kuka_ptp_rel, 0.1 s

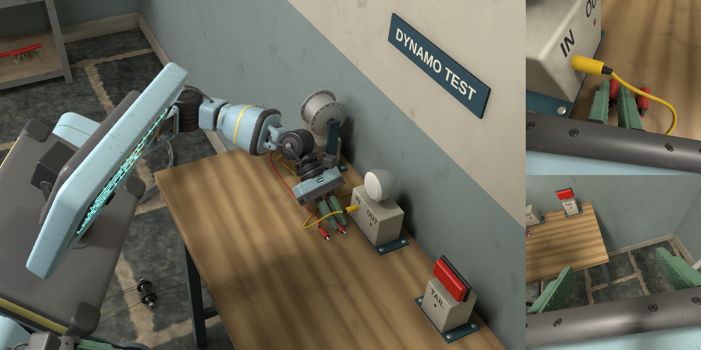R joints 62 99 43 130 -66 85 28, 352 -327 368, 79 24 -56, 37 -92 12, 110. L joints 100 69 -66 96 -71 43 -43, 627 322 16, 52 -60 -60, -79 -60 -9, 13. Torso joints 245. Base. Camera 551 -675 1067, -7 73 -67, 99 10 0

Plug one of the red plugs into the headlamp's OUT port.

L: PTP_REL {A1 0.07, A2 1.76, A3 -0.37, A4 2.33, A5 -2.11, A6 -1.43, A7 3.69}
L: GRIP(0.5)
